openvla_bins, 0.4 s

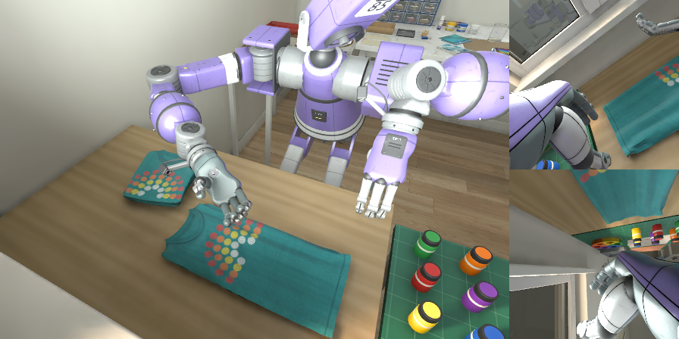R -67 63 491, 9 25 -97, 70 68 24, 52, tips 15 14 125, 21 80 126, 4 80 125, -13 80 121. L 220 53 558, 1 74 67, 43 -61 66, 53, tips 15 -13 124, 21 -80 125, 4 -81 125, -13 -81 122. Base. Camera 1404, -1 -74 -67

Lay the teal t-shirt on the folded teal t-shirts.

103 160 142 205 244 47 138 128 128 128 128 128 128 128 128 128 128 128 128 128 128 128 128 128 128 140 128 128 128 128 128 128 128 128 128 128 128 128 128 128 128
